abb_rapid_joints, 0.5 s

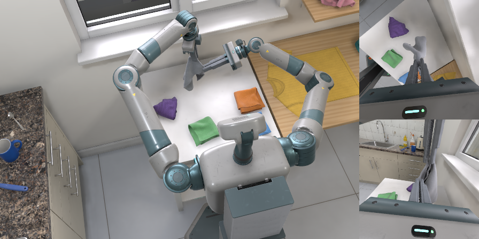R joints 67 38 -59 96 -56 54 -51, 636 -9 1041, -2 95 -31, 100 1 0, 3. L joints 111 18 -89 81 -73 93 129, 656 30 1112, 8 -11 -99, 90 -42 12, 9. Torso joints 635. Base. Camera -530 254 2536, 52 -5 -85, -22 -97 -8
T_ROB_R: MoveAbsJ [67.5,38.2,-58.8,95.7,-56.1,53.6,-50.6], vmax, fine, tool0;
T_ROB_R: g_MoveTo 3.1;
T_ROB_L: MoveAbsJ [111.0,18.2,-89.1,80.6,-72.7,92.5,128.8], vmax, fine, tool0;
T_ROB_L: g_MoveTo 8.9;
Set_torso [635.1];
Set_base [0.0,0.0,0.0];

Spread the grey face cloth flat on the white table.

T_ROB_R: MoveAbsJ [67.5,38.1,-58.8,95.6,-56.1,53.6,-50.6], vmax, fine, tool0;
T_ROB_R: g_MoveTo 3.5;
T_ROB_L: MoveAbsJ [111.0,18.2,-89.1,80.4,-72.7,92.6,128.7], vmax, fine, tool0;
T_ROB_L: g_MoveTo 36.1;
Set_base [0.1,0.0,0.0];
